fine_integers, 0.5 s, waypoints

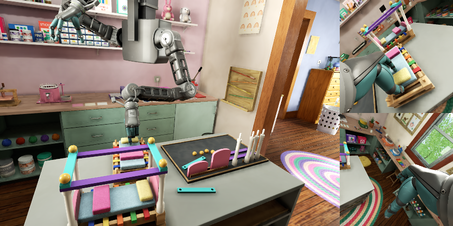R 544 49 517, 0 0 -100, 100 0 0, 96, tips 15 -12 123, 21 106 124, 4 106 125, -13 107 122. L 479 352 101, 0 0 -100, -63 -78 0, 32, tips 15 -14 124, 15 -79 125, 7 -43 74, -10 -40 66. Base. Camera 1006 909 507, -79 -51 -34, -56 82 6
54361,4899,51699,-22205,-22218,0,9600,1493,-1202,12307,2112,10564,12424,394,10632,12533,-1255,10668,12163,47868,35249,10054,29563,-10484,9,3216,1477,-1418,12434,1481,-7925,12530,660,-4342,7396,-986,-3988,6588,0,0,0

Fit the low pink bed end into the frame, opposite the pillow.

54375,4898,51675,-22206,-22219,0,9600,1492,-1200,12307,2113,10562,12425,393,10631,12533,-1256,10666,12164,47230,37774,13582,29593,-10425,33,1449,1477,-2418,12435,1477,-6981,12533,659,-4328,7398,-987,-4031,6547,1,-4,-2
